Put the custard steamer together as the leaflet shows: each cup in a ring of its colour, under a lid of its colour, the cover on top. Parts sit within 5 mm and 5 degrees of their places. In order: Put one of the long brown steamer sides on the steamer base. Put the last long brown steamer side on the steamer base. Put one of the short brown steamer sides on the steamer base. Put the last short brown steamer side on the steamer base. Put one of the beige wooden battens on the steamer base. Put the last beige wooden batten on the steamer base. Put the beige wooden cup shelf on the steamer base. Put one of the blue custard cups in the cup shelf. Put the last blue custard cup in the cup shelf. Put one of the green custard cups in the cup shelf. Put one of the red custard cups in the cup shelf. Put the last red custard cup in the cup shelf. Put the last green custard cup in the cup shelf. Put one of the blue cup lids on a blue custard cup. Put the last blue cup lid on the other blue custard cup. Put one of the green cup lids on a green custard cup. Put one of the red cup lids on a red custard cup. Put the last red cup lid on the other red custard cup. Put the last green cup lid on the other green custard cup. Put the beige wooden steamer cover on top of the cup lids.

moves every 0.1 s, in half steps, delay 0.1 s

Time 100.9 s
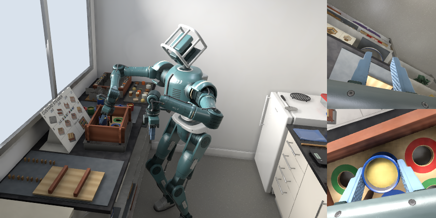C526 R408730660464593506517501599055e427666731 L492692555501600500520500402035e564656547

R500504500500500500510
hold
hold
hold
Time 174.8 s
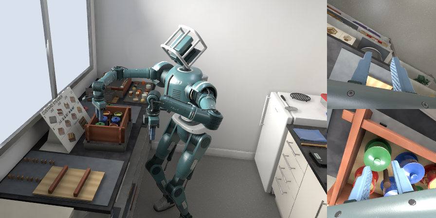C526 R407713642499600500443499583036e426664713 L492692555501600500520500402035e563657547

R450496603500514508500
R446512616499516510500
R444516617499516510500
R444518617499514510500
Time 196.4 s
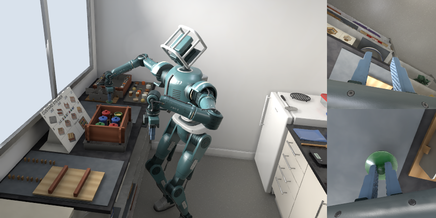C526 R401739771499600500465499594014e470660791 L492692555501600500520500402035e563657547

R526426424
R530446408
R530458400
R532466395
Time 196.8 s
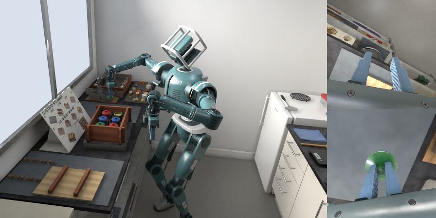C526 R407727754499600501465499594014e471660791 L492692555501600500520499402035e563657547

R533468397497500500500
R534468395
R534466395
R533466397
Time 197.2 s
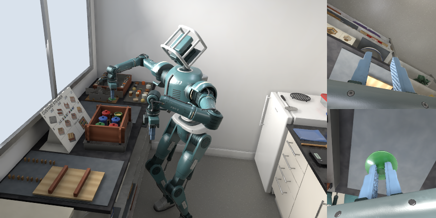C526 R413721735499600500465500594014e467661789 L492692555501600500520499402035e563657547

R533468397
R533468397
R533468397
R533466397e430502438
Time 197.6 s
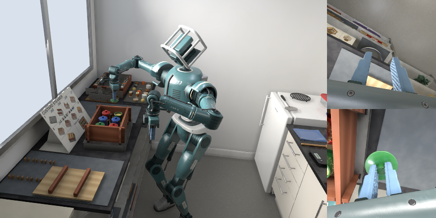C526 R420714713499600500465500594014e456663782 L492692555501600500520499402035e563657547

R533466397e430496429
R533468397e431492422
R533472400e435496415
R526486415e451498428
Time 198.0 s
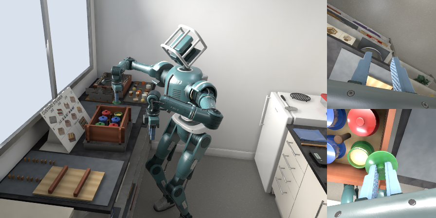C526 R428706689499600499465500594014e438663762 L492692555501600500520499402035e563657547

R519508436e466502443
R511530466
R504540487
R500530500
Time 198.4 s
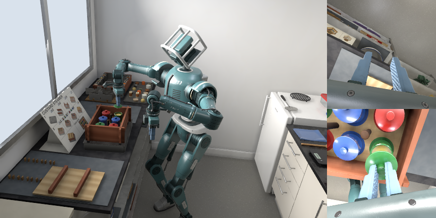C526 R431710680499600499465500594014e434663755 L492692555501600500520500402035e563657547

hold
hold
hold
R500516500
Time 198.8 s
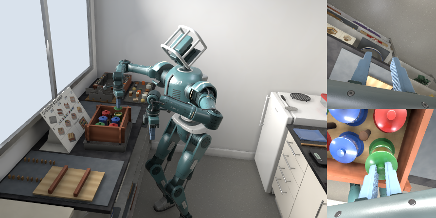C526 R431712680499600499465501594014e434665755 L492692555501600500520500402035e563657547

R501532501
R503542500
R501540501
R500532500
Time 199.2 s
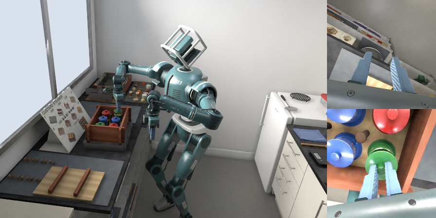C526 R431719680499600499465501594014e434667755 L492692555501600500520500402035e563657547

R500522500
R500510500
R500504500500500500515
hold
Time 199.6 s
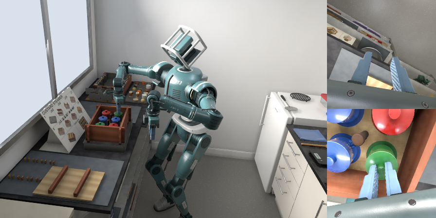C526 R431723680499600499465501594014e434668755 L492692555501600500520500402035e563657547

hold
hold
hold
hold
R500476500
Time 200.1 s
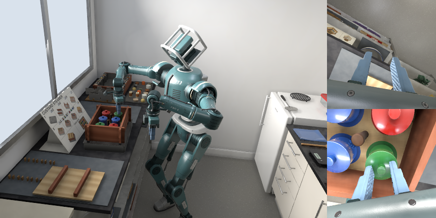C526 R431723680499600499465501594029e434668755 L492692555501600500520500402035e563657547

R499448496500498500515
R494424477500488500500
R487418459501478501500
R480430443501468501500e472470438
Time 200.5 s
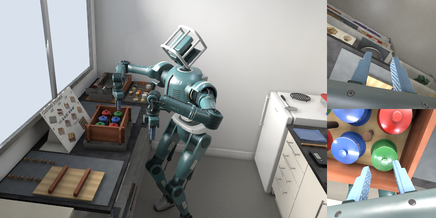C526 R431711677499600499460501592043e433666753 L492692555501600500520499402035e563657547

R479450436500464500500
R482468442501468499500
R486478455501476499500
R492488475500486500500
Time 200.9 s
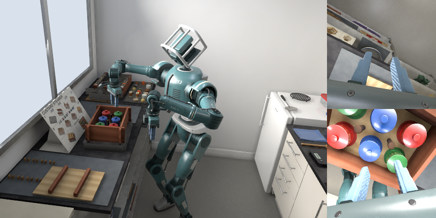C526 R427702665500600500440500580044e428661740 L492692555501600500520499402035e564656547

hold
hold
hold
hold
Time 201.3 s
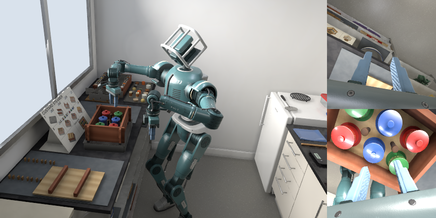C526 R426701663500600500437500578044e428660737 L492692555501600500520500402035e564657547

B501501500
B503504500
B507508500
B510513500
B514518500
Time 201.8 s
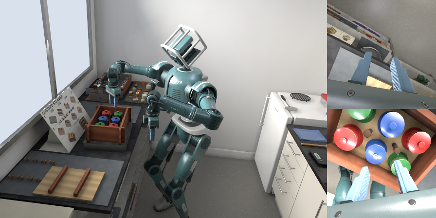C526 R426701661500600499437500578044e427660735 L492692552501600500520499402035e563657545

B517522500
B520525500
B522528500
B524532500
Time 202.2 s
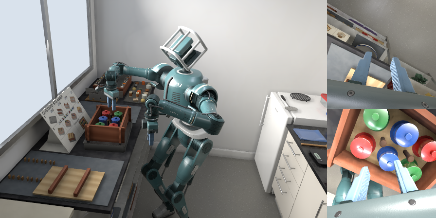C526 R425701649500600500437500578044e426660724 L491692540501600500520499402035e562656534

B527534500
B529536500
B530538501
B530539501
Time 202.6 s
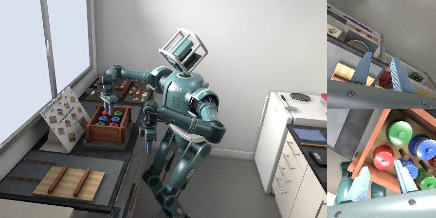C526 R423701630500600500437500578044e425660706 L489692522501600500520499402035e561656517

B530539500
B531539500
B531539500
B530538500
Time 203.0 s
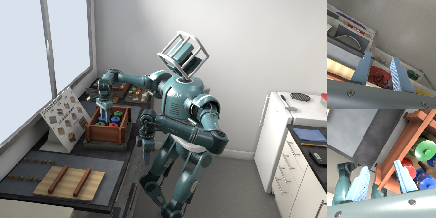C526 R421701609500600500437500578044e423660686 L487692501501600500520499402035e559657496

B528537500
B526534500
B525532500
B523528500
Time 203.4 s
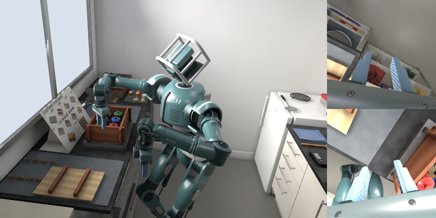C526 R419701588500600500437500578044e421660662 L486692480501600500520500402035e557657472

B520525500
B517521500
B513518500
B510514500
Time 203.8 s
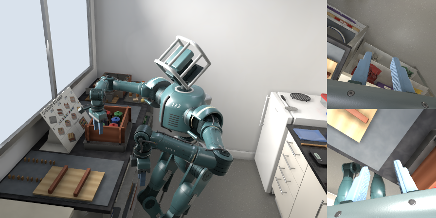C526 R418701577500600500437500578044e420660652 L484692469501600500520500402035e556657463

B507509500
B504504500
hold
hold
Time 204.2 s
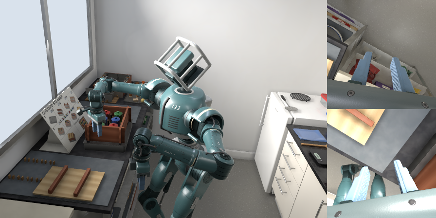C526 R418701573500600500437500578044e419660647 L484692465501600500520500402035e555657457

hold
hold
R493512482500490500500
R486526460500478500500
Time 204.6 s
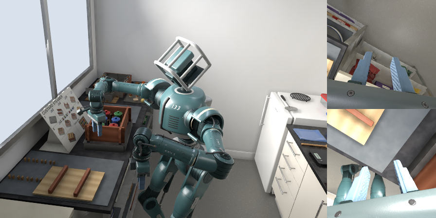C526 R417701572500600500435500576044e419661646 L484692465501600500520499402035e555657457

R478546435500462500500
R469558415500452500500
R465566402500444500500
R464570398500442500500
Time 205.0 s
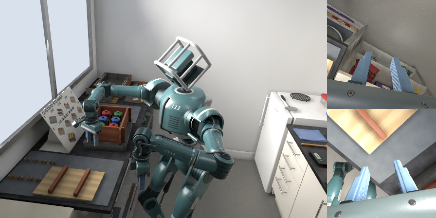C526 R413711559500600500417500556044e418664635 L484692465501600500520499402035e555656457

R464574401499442501500
R466578409499446501500
R475584432499460501500
R485586456499476501500
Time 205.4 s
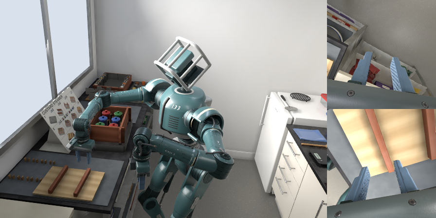C526 R406726539501600501402500520044e420670615 L484692465501600500520499402035e555656457

R492574480499488501500
R496556493
R499530499
R501512499
